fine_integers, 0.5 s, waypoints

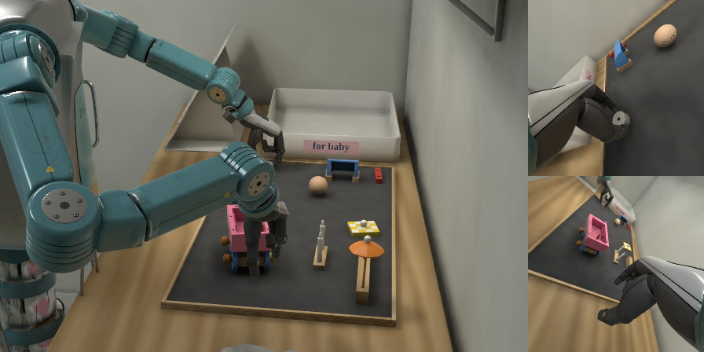R 434 -279 131, 0 0 -100, 57 82 0, 39, tips 15 9 124, 15 84 126, 6 44 74. L 535 439 27, 0 0 -100, -100 -9 0, 14, tips 15 -27 124, 15 -69 125, 6 -44 69. Base. Camera 251 -1559 791, 13 92 -37, 99 -13 1
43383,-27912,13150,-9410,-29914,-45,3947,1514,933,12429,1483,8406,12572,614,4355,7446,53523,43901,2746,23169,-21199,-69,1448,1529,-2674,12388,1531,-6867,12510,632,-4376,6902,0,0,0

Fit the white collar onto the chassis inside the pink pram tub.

43383,-27912,13150,-9410,-29914,-45,3957,1474,931,12462,1486,8426,12573,616,4356,7458,53462,43499,4704,23124,-21248,-68,59,1539,-3573,12188,1619,-6005,12334,635,-4379,6375,1,8,-1
